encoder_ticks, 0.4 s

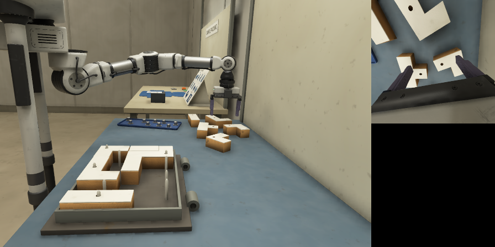R joints -23 102 96 65 76 90 -109, 871 -102 92, -1 1 -100, 93 -37 -1, 108. Torso joints 606. Base. Camera 243 -1010 316, 42 87 -25, 91 -42 3
1784,3212,3144,2786,2915,3074,807,108,606,0,0,2048

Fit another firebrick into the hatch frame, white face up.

1906,3196,3166,2624,2920,3081,725,108,606,0,0,2048
